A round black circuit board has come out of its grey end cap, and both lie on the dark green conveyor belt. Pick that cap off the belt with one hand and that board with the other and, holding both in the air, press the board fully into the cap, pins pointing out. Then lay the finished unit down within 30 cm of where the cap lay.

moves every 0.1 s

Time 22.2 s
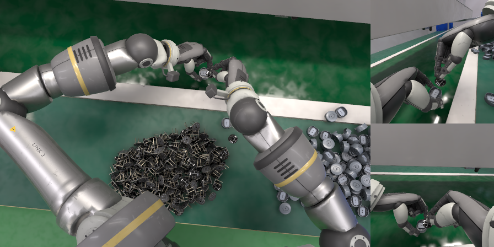C581 R514709318447580527548502588000t512536605i514543605m505537557r492535551l482534546e574679221 L510719319538585463430500429014t514479605i513442605m505462553r492464547l482465543e405675285

L511500489500500500500
L506500494
hold
hold
hold
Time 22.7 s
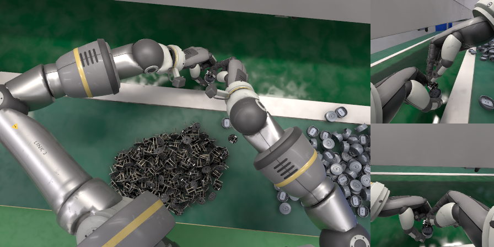C581 R514709318447580527548502588000t512536605i514543605m505537557r492535551l482534546e574679221 L512719316538585463430500429014t514479605i513442605m505462553r492464547l482465543e406674287

R500504499501500498500 L500500500503501500500
R499508497501500496500 L500500499505501501500
R498509496501500495500 L500500499505501501500
R498508497502500495500t502506498i501496499 L500500499505501501500
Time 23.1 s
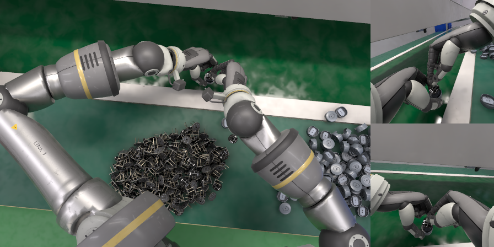C581 R514711317450582528548500588000t512536605i514543605m505537557r492535551l482534546e574679221 L512719316537587467429503429014t514479605i513442605m505462553r492464547l482465543e406674286

hold
R500502499
Lt499490498
R500500500
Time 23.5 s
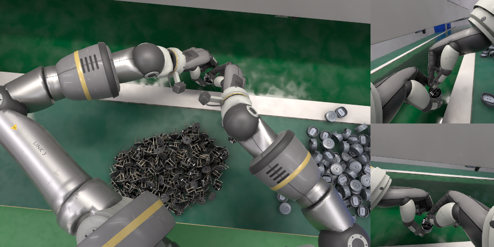C581 R514713316453583529548497588000t513536604i515544606m505537557r492535551l482534546e574680221 L512719316536588470429505430014t514479605i513442605m505462553r492464547l482465543e406674286

R500500500500500499500
R500501500500501498500
R499502500500501497500
R499503500499500498500
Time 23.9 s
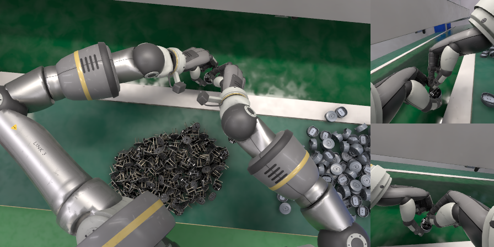C581 R514713316455584530549495587000t513536604i515544606m505537557r492535551l482534546e573679221 L512719316536588469429505430014t513479605i513442605m505462553r492464547l482465543e406674286

R500502500498500500500
R500502500497500501500
R500502500497500502500
R501502501496500503500
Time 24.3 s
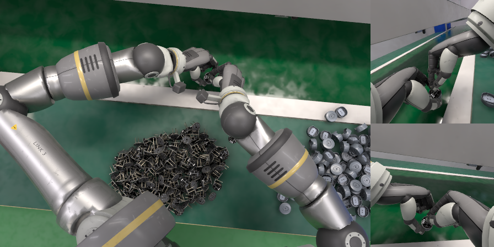C581 R513714316454585526549499587000t513536604i515544606m505537557r492535551l482534546e573679222 L512719316536588469429505430014t513479605i513442605m505462553r492464547l482465543e406674286

R501502502495500503500
R501502502496499502500
R501502501497500501500
R500502500498500501500
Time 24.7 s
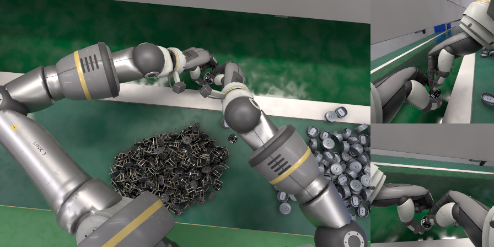C581 R514715316451585521548506587000t513536604i515544606m505537557r492535551l482534546e572679223 L512719316536588469429505430014t513479605i513442605m505462553r492464547l482465543e406674286

hold
R500500500
hold
hold
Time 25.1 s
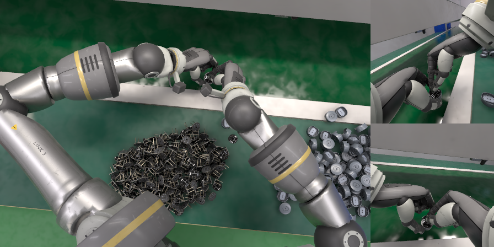C581 R514715317451585520548507587000t513536604i515544606m505537557r492535551l482534546e572679223 L512719316536588469429505430014t513479605i513442605m505462553r492464547l482465543e406674286

R500502500
R500503500
R500504500 Lt502490498
R500504500
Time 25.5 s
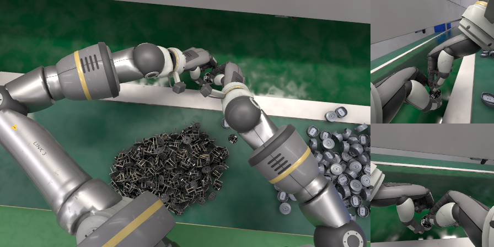C581 R514716317451585521548507587000t514536604i515544606m505537557r492535551l482534546e572679223 L512719316536588469429505430014t513479605i513442605m505462553r492464547l482465543e406674286

R500504500 Lt502488497i501512497
Lt502486496i502514496
Lt502484496i503515496
R500502500 Lt502482495i503517495
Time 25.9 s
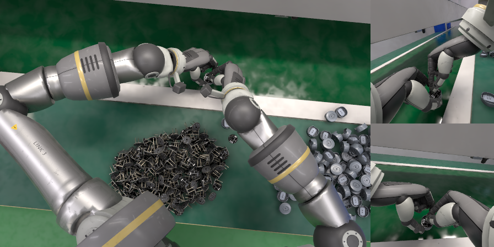C581 R514717317451585521548507587000t514536604i515544606m505537557r492535551l482534546e571680223 L512719316536588469429505430013t513478605i513442605m505462553r492464547l482465543e406674286

Lt502481494i503519494
Lt502480493i502520493
Li503520493
R500503500 Lt502480494
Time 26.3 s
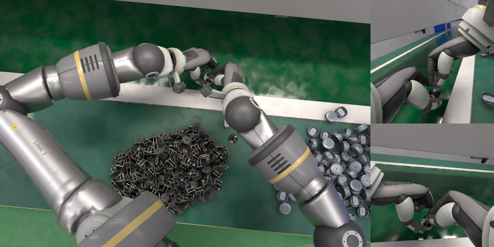C581 R514717317451585521548507587000t514536604i515544606m505537557r492535551l482534546e571680223 L512719316536588469429505430013t513478605i512442605m505462553r492464547l482465543e406674286

R500504500
hold
hold
hold
R500501500
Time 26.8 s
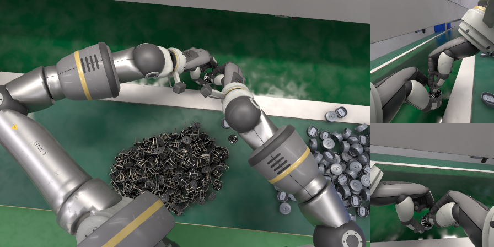C581 R514717317451584521548507587000t514536604i515543606m505537557r492535551l482534546e571680223 L512719316536588469429505430013t513478605i513442605m505462553r492464547l482465543e406674286

R500499500
L500498500
hold
hold
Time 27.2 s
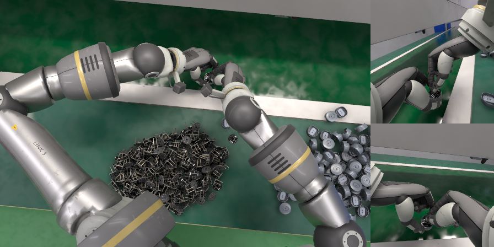C581 R514716317451585521548507587000t514536604i515543606m505537557r492535551l482534546e572679223 L512719316536588469429505430013t513478605i513442605m505462553r492464547l482465543e406674286

Rt500504499i500496499
Rt500501500i500499500
Rt500499500i500501500
hold
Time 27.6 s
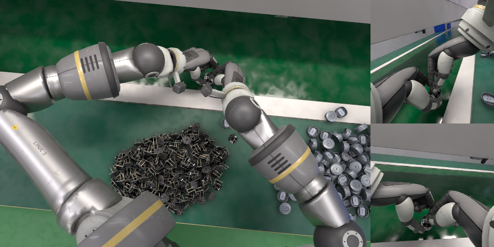C581 R514716317451585521548507587000t514534605i515543606m505537557r492535551l482534546e572679223 L512719316536588469429505430013t513478605i513442605m505462553r492464547l482465543e406674286

Ri500502500
R499501499t500500499i500503501 Lt504480494
Rt500498500i499506501
Rt500493499i499511499m500500501r500500501l500500501
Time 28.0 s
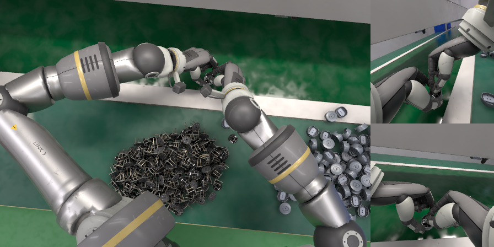C581 R514717316451585520548507587000t514533604i515544606m505537557r492535551l482534546e572680223 L512719316536588469429505430013t515478605i513443605m505462553r492464547l482465543e406674286

Rt499490500i498513498m500500503r500499502l500499502
Ri498514497m500500504r500499503
R501501501t499497500i497515499m500500502l501499502
Rt499499501i497515502m500500502r500500502 Lt500481494i503520494
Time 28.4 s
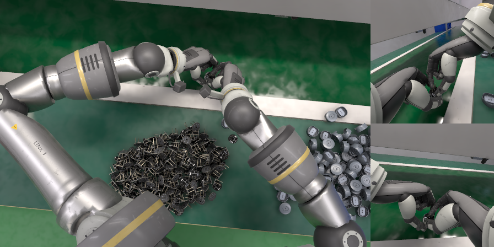C581 R513716316451584520548507588002t513528604i514547601m505537561r492534554l482533548e572680223 L512719317536588469429505430013t516477605i512442605m505462553r492464547l482465543e406674287

Ri496516504l500500501
Rt499497501i496516504r500500501l500500501
Ri497516504l500500501
Rt499495501i497515503
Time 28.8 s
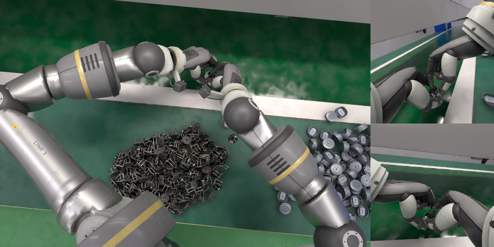C581 R513716316451584521548507588003t513529604i513552604m505537562r492534555l482533550e572680223 L512719317536588469429505430013t515477605i512440605m505462553r492464547l482465543e406674287

Ri497514503
Rt499495501 Lt500483494
Rt499494501
Rt498494501
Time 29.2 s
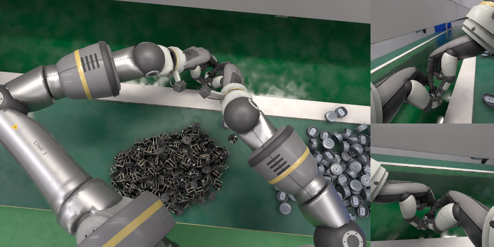C581 R513716316451584521548507588004t513528604i513552605m505537562r492534555l482533550e572680223 L512719317536588469429505430012t515476604i512440605m505462553r492464547l482465543e406674287

Ri497514502
R502500502t498494501
R502498501 Lt499484495
R502493501t498493502
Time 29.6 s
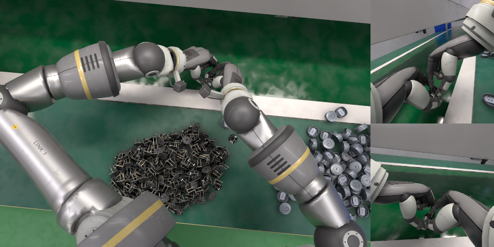C581 R513716316451585520548507588004t512528604i513553606m505537562r492534555l482533550e572679223 L512719317536588469429505430012t515476604i512440605m505462553r492464547l482465543e406674287

R503489501i497513501
R502486501t500495501i498511501
R501485501t501503499i498508501
R501490501t501505499
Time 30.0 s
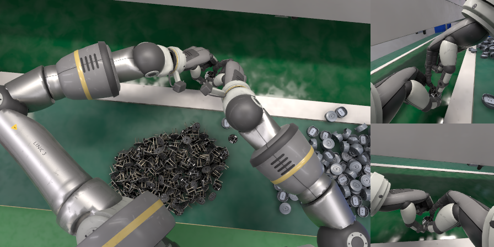C581 R514711316451585520548507587013t511522606i512558607m505537562r492534555l482533550e572676223 L512718317537588470429506430012t513476604i512441605m505462553r492464547l482465543e406674286

Rt501505499i498504500
Ri499502500
Ri499501500
R501498500i499500500
R504496495i499499499
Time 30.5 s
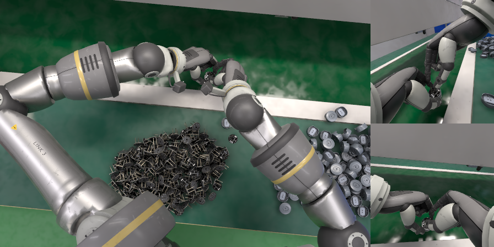C581 R514710316451585520548507587008t512527605i512557607m505537562r492534555l482533550e572676223 L512719316536588470429505430012t513477604i512441605m505462553r492464547l482465543e406674286

R509493489i499499499 L500502500t500485496i503519495
R514489482i500496499 L500506504500497500500t499491498i502513497
R517485477i500496499e525484483 L500511509499495499500t500492498i502511497
R519484475e526477481 L501516513498493498500t500491498e505494505
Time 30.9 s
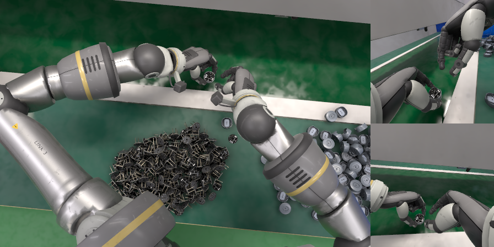C581 R519705309451585521548507587006t512527605i513554606m505537562r492534555l482533550e580672217 L512722318538588470431505427014t512479605i513442605m505462553r492464547l482465543e406674287

R518485476i500498500e523481480 L501518514498492498500i501510498
R514489481i500499500 L501515511498493499500t501489498i501509498
R509493487 L500511507
R505497494 L500509503500498500500
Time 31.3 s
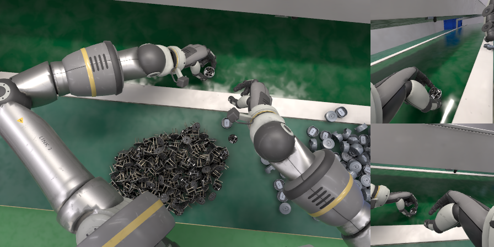C581 R525700301451585521548507587005t512527605i513552606m505537562r492534555l482533550e588667210 L512727323542586471438504421014t512479605i513442605m505462553r492464547l482465543e408672289

L500508501500499500500
hold
Lt501488497i501511497
Lt501486496i502513496
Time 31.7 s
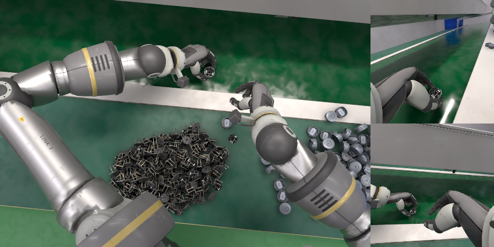C581 R526700300451585521548507587005t512527605i513552605m505537562r492534555l482533550e589667210 L512729323543586472439504421014t513479605i513442605m505462553r492464547l482465543e409672290

R500500500 Lt501484495i502515495
Lt500487497i502512497
Lt499496499i500504499
Lt499500500i500499500
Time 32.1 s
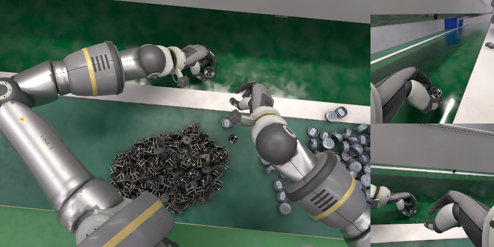C581 R526700300451585520548507587005t512527605i513552605m505537562r492534555l482533550e589667210 L512729323542586472439504421014t514479604i513442605m505462553r492464547l482465543e409672290

Lt500501500
Lt499502500i500499500
hold
Lt499505501i500498500
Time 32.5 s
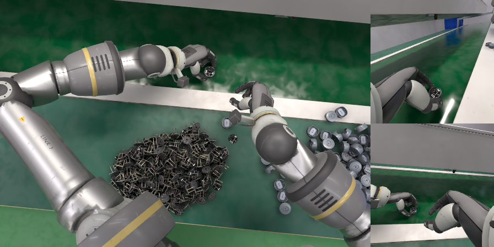C581 R526700300451585520548507587005t512527605i513552605m505537562r492534555l482533550e589667210 L512729323542586472439504421016t514480604i512440605m505462553r492464547l482465543e409672290

Lt499509501i500494500m500501503r500500501l500500501
Lt498511500i500493500m500501506r500501503l500501502
Lt498512500i500496500m500501506r500502506l501502505
Lt496511500m500500505l500501505
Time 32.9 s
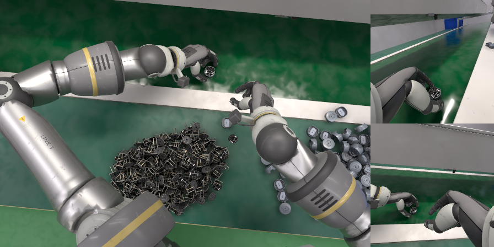C581 R526700300451585520548507587005t512527605i513552605m505537562r492534555l482533550e589667210 L513729323543586472439504421023t515485604i512433605m505464558r492466550l482466545e409672290

Lt496509500i500501500m500500504l500500503
Lt495508500r500500502l500500501
L499501499r500500502l500500501
L499499499
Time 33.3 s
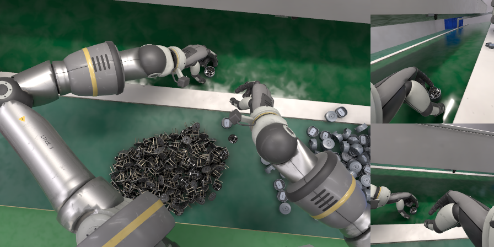C581 R526700300451585520548507587005t512527605i513552605m505537562r492534555l482533550e589667210 L513729323542586471439504421029t514490604i512434605m505464562r492466554l482467549e409672290

L499493500t495505500r500500502l500500501
L499486500t496502500
L500480500t500496500l501500501
L499477498t502494500
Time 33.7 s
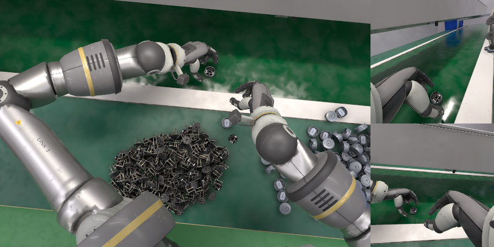C581 R526700300451585520548507587005t512527605i513552605m505537562r492534555l482533550e589667210 L512722323542586472439504421030t510491604i512434605m505464562r492466556l482467550e407673288

L492477492t503495500
L485479485t502497500
L483481482
L484483483
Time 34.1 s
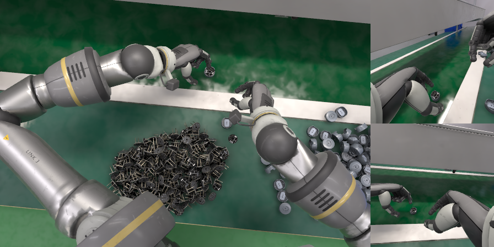C581 R526700300451585520548507587005t512527605i513552605m505537562r492534555l482533550e589667210 L506713317542586472439504421026t512488604i512434605m505464562r492466556l482467550e401677281

L488488488
L492492492
hold
hold
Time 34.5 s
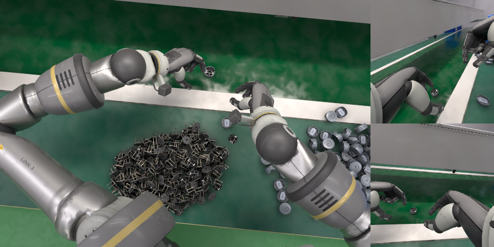C581 R526700300451585520548507587005t512527605i513552605m505537562r492534555l482533550e589667210 L503710314542586472439504421026t512487604i512434605m505464562r492466556l482467550e398679276

L500500500
hold
hold
hold
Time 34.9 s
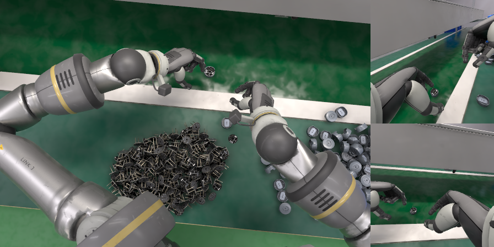C581 R526700300451585520548507587005t512527605i513552605m505537562r492534555l482533550e589667210 L503710314542586472439504421026t512487604i512434605m505464562r492466556l482467550e398679276

hold
hold
hold
hold
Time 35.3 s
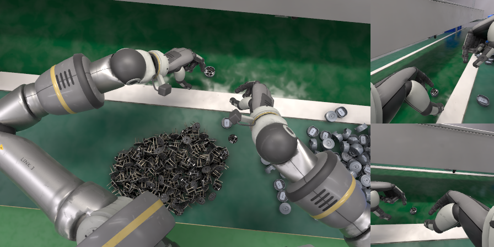C581 R526700300451585520548507587005t512527605i513552605m505537562r492534555l482533550e589667210 L503710314542586472439504421026t512487604i512434605m505464562r492466556l482467550e398679276

done
